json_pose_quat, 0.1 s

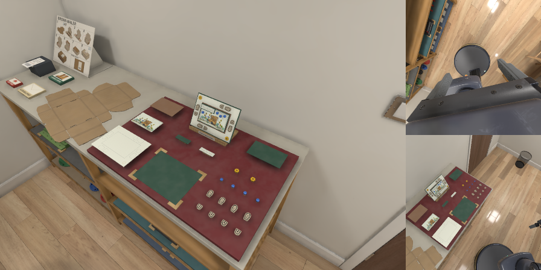R 332 -122 317, 0 0 -100, 0 -100 0, 110. Base. Camera 690 -255 764, 15 71 -69, 98 -22 -1
{"arm": {"position": [0.332, -0.122, 0.317], "rotation": [0.000, 1.000, 0.000, 0.000], "gripper": 0.110}, "base": [0.000, 0.000, 0.000]}

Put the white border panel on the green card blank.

{"base": [0.001, 0.002, 0.003]}
